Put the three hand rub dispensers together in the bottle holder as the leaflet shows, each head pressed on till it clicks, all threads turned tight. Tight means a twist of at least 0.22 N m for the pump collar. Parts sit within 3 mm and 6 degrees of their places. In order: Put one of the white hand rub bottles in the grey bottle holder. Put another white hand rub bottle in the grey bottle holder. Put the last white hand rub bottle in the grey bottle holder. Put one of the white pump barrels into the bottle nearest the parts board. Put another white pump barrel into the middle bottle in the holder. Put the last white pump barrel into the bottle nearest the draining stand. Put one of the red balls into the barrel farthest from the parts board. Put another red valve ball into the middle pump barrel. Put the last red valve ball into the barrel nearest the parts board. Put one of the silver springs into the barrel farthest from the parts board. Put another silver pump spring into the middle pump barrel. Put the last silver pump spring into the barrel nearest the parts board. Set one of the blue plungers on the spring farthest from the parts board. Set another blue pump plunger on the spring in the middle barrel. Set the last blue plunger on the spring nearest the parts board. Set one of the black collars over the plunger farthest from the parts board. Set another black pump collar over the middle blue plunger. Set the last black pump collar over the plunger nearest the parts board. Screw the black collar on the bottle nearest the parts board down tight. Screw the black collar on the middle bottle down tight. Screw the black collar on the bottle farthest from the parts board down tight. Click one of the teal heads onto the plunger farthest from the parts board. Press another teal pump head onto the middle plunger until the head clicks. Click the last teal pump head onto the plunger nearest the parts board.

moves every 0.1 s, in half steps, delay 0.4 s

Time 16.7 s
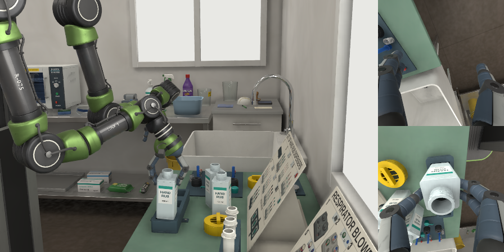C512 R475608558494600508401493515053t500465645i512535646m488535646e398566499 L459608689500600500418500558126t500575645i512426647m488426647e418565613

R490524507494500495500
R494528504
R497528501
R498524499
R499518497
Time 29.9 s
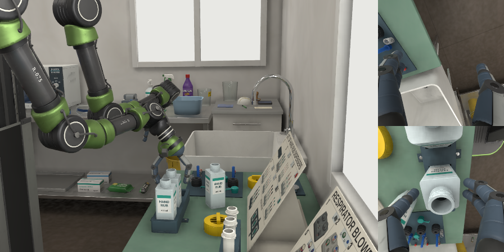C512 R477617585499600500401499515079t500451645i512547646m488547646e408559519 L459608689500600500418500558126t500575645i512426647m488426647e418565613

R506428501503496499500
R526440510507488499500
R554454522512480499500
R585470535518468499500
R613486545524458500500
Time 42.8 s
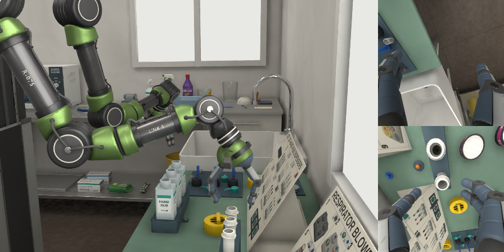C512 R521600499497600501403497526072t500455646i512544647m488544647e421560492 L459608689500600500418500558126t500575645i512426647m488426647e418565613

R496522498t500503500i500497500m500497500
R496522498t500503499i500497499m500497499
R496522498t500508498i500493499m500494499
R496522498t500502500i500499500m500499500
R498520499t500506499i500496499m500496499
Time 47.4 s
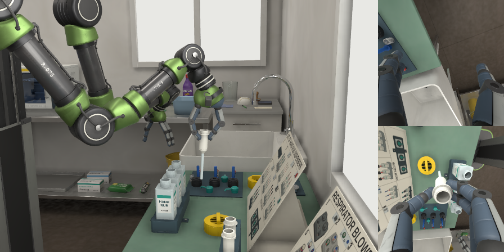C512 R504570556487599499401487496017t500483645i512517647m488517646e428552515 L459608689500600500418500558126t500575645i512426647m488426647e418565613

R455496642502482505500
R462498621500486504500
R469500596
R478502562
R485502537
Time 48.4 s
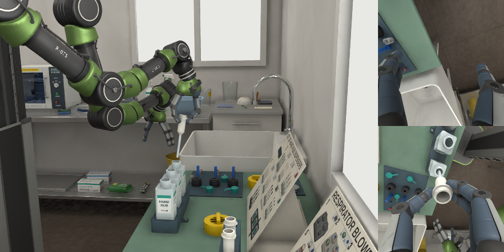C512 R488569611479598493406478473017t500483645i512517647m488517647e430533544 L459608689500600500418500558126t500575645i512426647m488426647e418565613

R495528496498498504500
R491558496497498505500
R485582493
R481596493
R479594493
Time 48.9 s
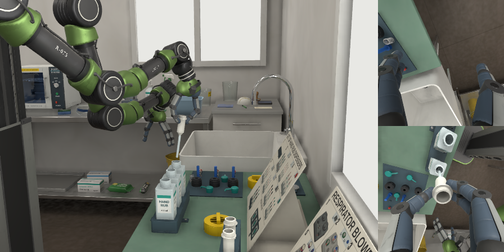C512 R488570612479597493406478473017t500483645i512517647m488517647e430532545 L459608689500600500418500558126t500575645i512426647m488426647e418565613

R481578493502502501500
R485558493
R491534496
R495514497500500500500
hold
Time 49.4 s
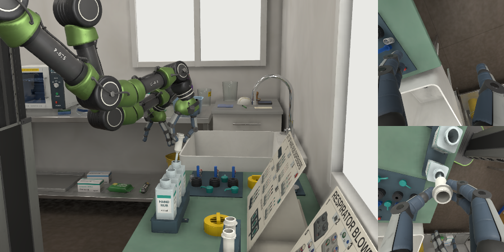C512 R485588611476597492407475472017t500483645i512517647m488517647e428536543 L459608689500600500418500558126t500575645i512426647m488426647e418565613

hold
hold
R497504497
R495510496
R495514496
R495510496
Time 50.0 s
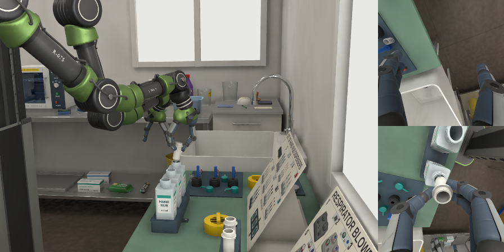C512 R484595611476597492407475473017t500483645i512517647m488517647e427537542 L459608689500600500418500558126t500575645i512426647m488426647e418565613

R499506497
R503502499499500497500
R500500500500500496500
R496500498502500492500
R491502496505500485500
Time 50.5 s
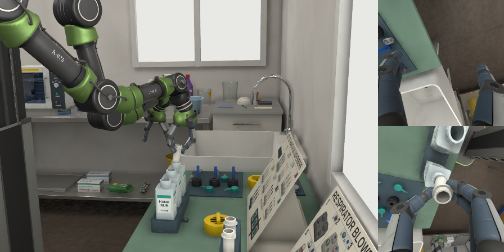C512 R483597610476597492407475473017t500483645i512517647m488517647e427538541 L459608689500600500418500558126t500575645i512426647m488426647e418565613

R485502493507500479500
R485506495506500477500t500504499i500496499m500496499
R485514495506500478500
R490526498505500485500t500505498i500495498m500495498
R493536497t500506498i500494498
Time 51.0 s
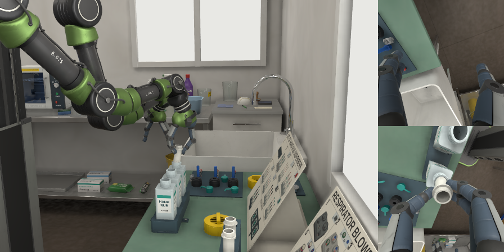C512 R483597610482598494406481473017t500483645i512517647m488517647e425540540 L459608689500600500418500558126t500575645i512426647m488426647e418565613

R496530498502500496500t500504499i500496499m500496499
R498520499i500496499
R496510498
hold
hold
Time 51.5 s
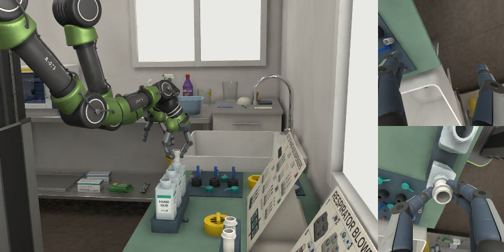C512 R482602610494600497404493472017t500482645i512517647m488517646e418547536 L458608689500600500418500558126t500575645i512426647m488426647e418565613

hold
hold
Rt500502499i500498499m500498499
Rt500500499i500499500m500499500
Rt500498500i500502500m500502500
Rt500497500i500503500m500503500
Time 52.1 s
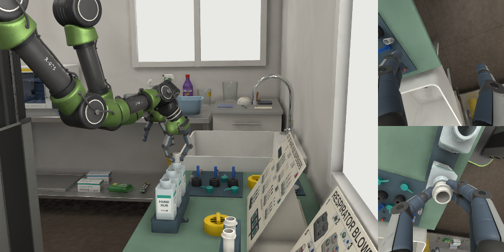C512 R482604610494600497404494472018t500482646i512517647m488517647e418547535 L459608689500600500418500558126t500575645i512426647m488426647e418565613

Rt500496500i500505500m500505500
Rt500493500i500508500m500508500
Rt500491500i500509500m500510500
hold
hold
hold
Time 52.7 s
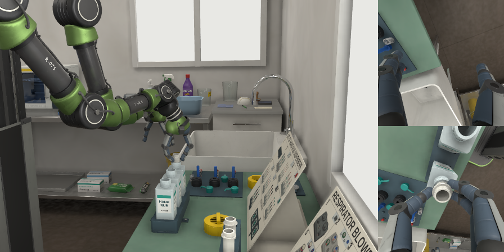C512 R482604610494600497404494472025t500478646i512521647m488520647e418547535 L459608689500600500418500558126t500575645i512426647m488426647e418565613

hold
hold
R499482497t500498500i500502500m500502500
R499468493
R506460472
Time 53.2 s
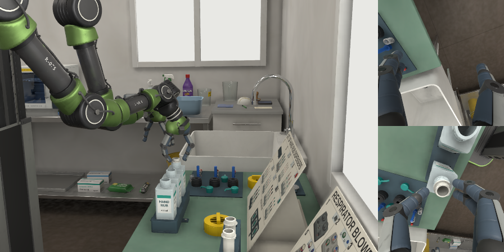C512 R482604610494600497404494472042t500470646i512529647m488529647e418547535 L459608689500600500418500558126t500575645i512426647m488426647e418565613

R512464444500504500500
R524470405501510498500
R532474374501516498500
R538482350500520500500
R540486340500524500500
R542492337498524499500
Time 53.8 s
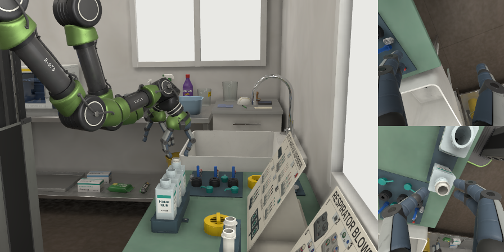C512 R482599608494600498404494472045t500468646i512530647m488531647e418549533 L459608689500600500418500558126t500575645i512426647m488426647e418565613

R544496337499526497500
R544498337499528497500
R544500337499528497500
R542502337498528499500
R542506337498528499500
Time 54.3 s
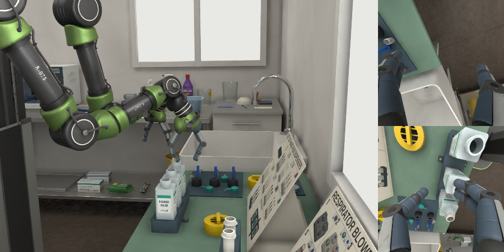C512 R491595575495600499401495487045t500468646i512530647m488531647e415558516 L459608689500600500418500558126t500575645i512426647m488426647e418565613

R542508337499528497500
R542508337499528497500
R543508339499526497500
R543510339499524497500
R542512341499522497500
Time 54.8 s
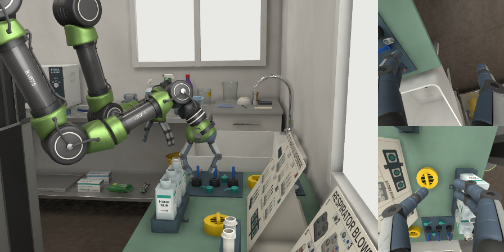C512 R500595544496600500400496506045t500468646i512530647m488531647e413562502 L459608689500600500418500558126t500575645i512426647m488426647e418565613

R540512347498520499500
R531512369498514499500
R525510397498510499500
R516508431
R509504456
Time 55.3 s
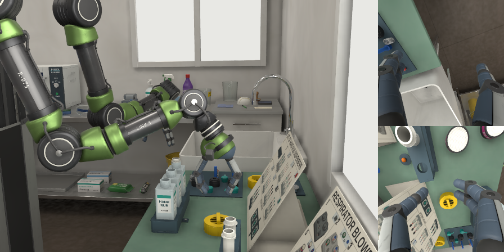C512 R510597509497600501403497525045t500468646i512530647m488531647e414563493 L459608689500600500418500558126t500575645i512426647m488426647e418565613

hold
hold
R499498497
hold
hold
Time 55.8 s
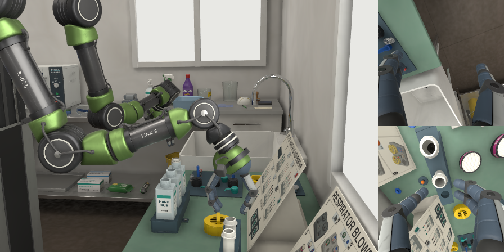C512 R517600485497600501406497534045t500468646i512530647m488531647e417562488 L459608689500600500418500558126t500575645i512426647m488426647e418565613

hold
hold
R498500499
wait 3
R498514499t500502500i500498500m500499500
R497532501t500505499i500496499m500496499
R496548500t500501500i500499500m500499500
R496552500501500498500t500504499i500496499m500496499
R496544498t500501500i500499500m500498500
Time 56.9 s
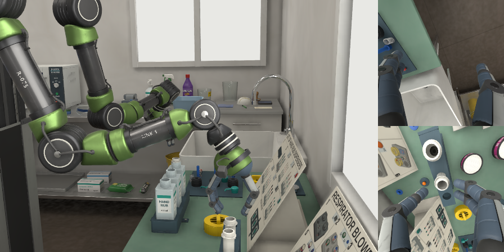C512 R518600483497600501406497534045t500468646i512530647m488531647e418562487 L459608689500600500418500558126t500575645i512426647m488426647e418565613

R498530499t500503500i500498500
R498516499t500499500i500501500m500501500
Rt500500501i500500501m500500501
hold
Rm500499500
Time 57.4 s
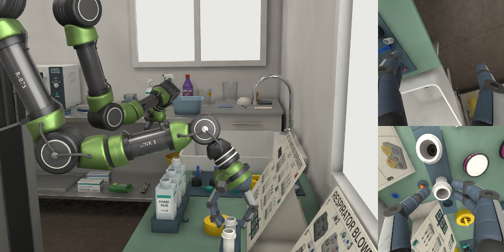C512 R517609484498600501406498534038t500472645i512527646m488528646e416562487 L459608689500600500418500558126t500575645i512426647m488426647e418565613

hold
Rt500505500i500494500m500495500
Rt500506499i500493499m500495500
Rt500506499m500495500
Rt500506500i500494500m500495500
Ri500495500m500495500
Rt500504500i500495500m500495500
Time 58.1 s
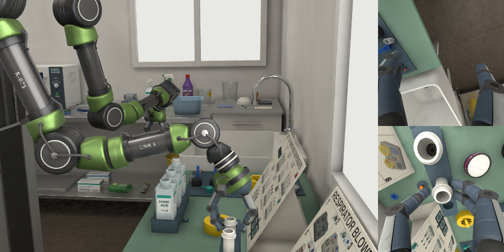C512 R518611484498600501406498534037t500472646i512527647m488527647e416562488 L459608689500600500418500558126t500575645i512426647m488426647e418565613

Rt500505500i500494500m500495500
Rt500501500i500499500m500495500
Rm500495500
Rt500504498i500496498m500498499
Rt500508497i500493497m500497498
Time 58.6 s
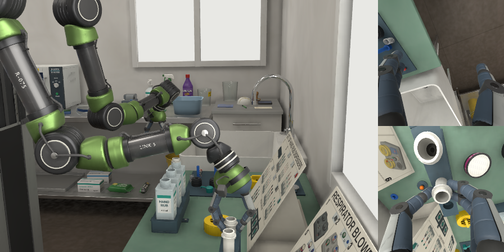C512 R518611484498600501406498534021t500481646i512518647m488519647e416562488 L459608689500600500418500558126t500575645i512426647m488426647e418565613

Rt500507497i500494498m500498498
R499494497m500497499
R496478498t500505499
R496456498
R498428499
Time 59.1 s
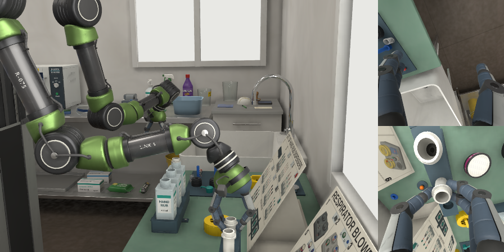C512 R518611484498600501406498534018t500482645i512517647m488516647e416562488 L459608689500600500418500558126t500575645i512426647m488426647e418565613

R498406499
R499392497
R496390498
R495400502t500506498m500496499
R492414512i500494498
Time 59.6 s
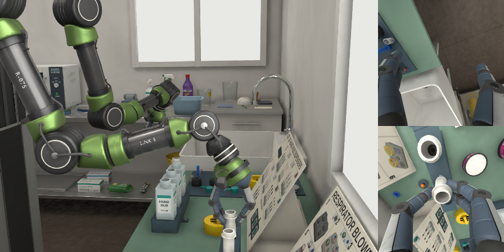C512 R517605484498600501406498534018t500482646i512517647m488516647e416562488 L459608689500600500418500558126t500575645i512426647m488426647e418565613

R483432541501498503500
R474446572502498505500
R462458608501496507500m500496498
R453464632503496508500
R450468648503494508500
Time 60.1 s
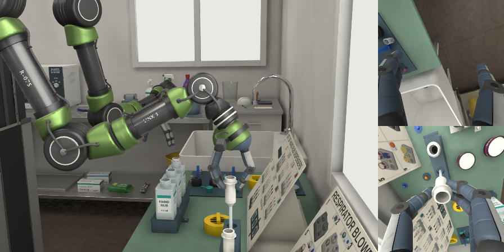C512 R517585484498600501406498534018t500482646i512517647m488516647e421560488 L459608689500600500418500558126t500575645i512426647m488426647e418565613

R448472652504494511500
R447478654504494511500t500507498i500493498
R445482653504494511500
R445486653504494511500
R445486653504494511500
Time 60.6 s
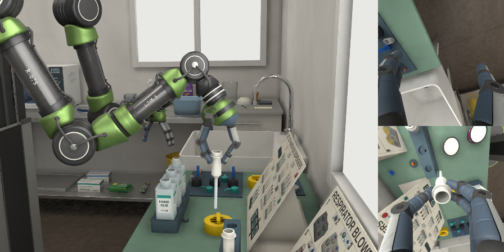C512 R510574507494600502405494531017t500482645i512517647m488516646e423559495 L459608689500600500418500558126t500575645i512426647m488426647e418565613

R447488654504494511500
R447490654505496509500
R446492651503496508500
R449496644503496508500
R455498622
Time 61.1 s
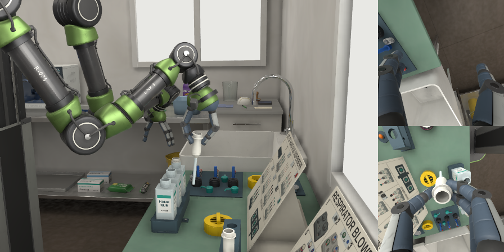C512 R499570538487599503405487527017t500482645i512517647m488516646e424556509 L459608689500600500418500558126t500575645i512426647m488426647e418565613

R464500598503498503500
R474502565
R483502541
hold
hold
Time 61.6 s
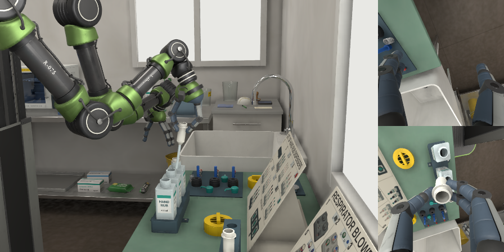C512 R488569574480598504405480524017t500482645i512517647m488516646e425550524 L459608689500600500418500558126t500575645i512426647m488426647e418565613

hold
R496498498
hold
hold
hold
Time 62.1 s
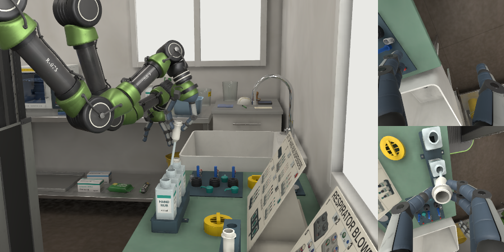C512 R484569583479598505405479523017t500482645i512517647m488516646e424548528 L459608689500600500418500558126t500575645i512426647m488426647e418565613

R496512498499500502500
R496530498497500501500
R489560499497500503500
R484582501
R479594502
R479594502
R482578501
R486560502
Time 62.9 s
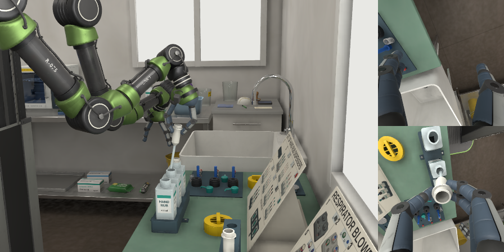C512 R484574583478598504405478523017t500482645i512517647m488516646e424549528 L459608689500600500418500558126t500575645i512426647m488426647e418565613

R491534500
hold
hold
hold
hold
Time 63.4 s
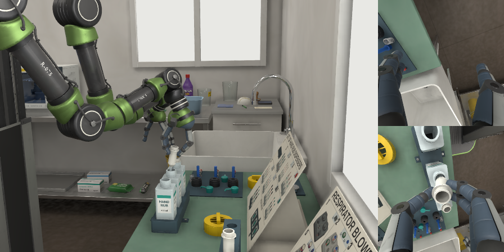C512 R481591584478597503405478523017t500482645i512517647m488516646e419553524 L459608689500600500418500558126t500575645i512426647m488426647e418565613

R496504498498500499500
R494510499
R494512499
R496508500
R501504498
R503502497501500498500
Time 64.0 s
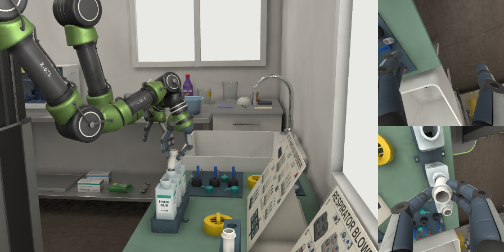C512 R480595584478597503405478523017t500482645i512517647m488516646e418553524 L459608689500600500418500558126t500575645i512426647m488426647e418565613

R502502496500500496500
R496502498498500490500
R489502499496500485500
R486502502495500478500
R484506501495500478500
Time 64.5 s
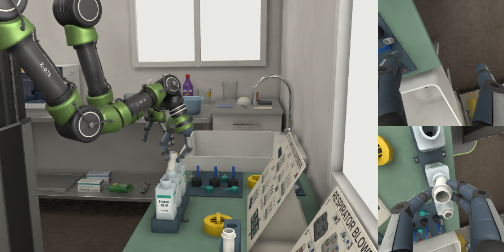C512 R480597584478598503405478523017t500482645i512517647m488516646e418553524 L459608689500600500418500558126t500575645i512426647m488426647e418565613

R486514502495498478500
R489524499496500485500
R493536497498500490500
R496532498
R498522499
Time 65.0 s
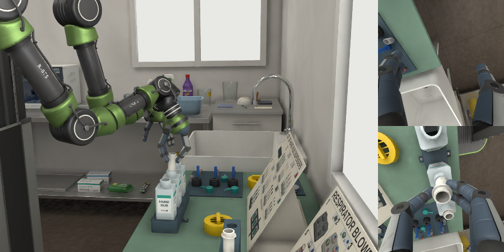C512 R479598585488599500404488524017t500483645i512517647m488516646e414556523 L459608689500600500418500558126t500575645i512426647m488426647e418565613

hold
hold
hold
hold
hold
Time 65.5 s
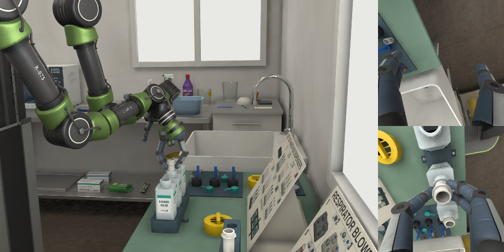C512 R478603585497600498403498524017t500483645i512517647m488517646e410557521 L459608689500600500418500558126t500575645i512426647m488426647e418565613

Rt500503499i500496499m500498500
Rt500499500i500499500m500499500
Rt500498500i500502500m500502500
Rt500497500i500503500m500503500
Rt500497500i500504500m500505500
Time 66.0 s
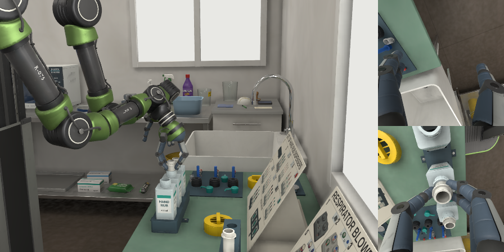C512 R478604585497600498403498524017t500483645i512517647m488517646e410557521 L459608689500600500418500558126t500575645i512426647m488426647e418565613

Rt500492500i500508500m500508500
Rt500490500i500509500m500510500
hold
hold
Rm500502500
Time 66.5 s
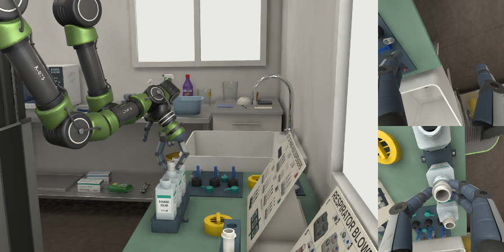C512 R478604585497600498403498524023t500479646i512520647m488519646e410557521 L459608689500600500418500558126t500575645i512426647m488426647e418565613

hold
hold
hold
hold
R496484498t500498500i500502499m500502500
